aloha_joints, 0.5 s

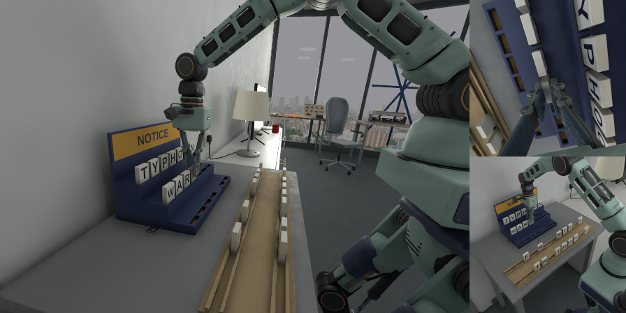R joints -3 50 -8 76 8 55 -95, 628 -13 95, -1 1 -100, 100 -2 -1, 11. Torso joints 373. Base. Camera 392 544 312, 18 -94 -28, -98 -21 6
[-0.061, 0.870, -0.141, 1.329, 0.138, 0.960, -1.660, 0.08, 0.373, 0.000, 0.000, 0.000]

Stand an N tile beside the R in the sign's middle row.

[-0.061, 0.869, -0.141, 1.330, 0.138, 0.959, -1.660, 0.22, 0.373, 0.000, 0.000, 0.000]
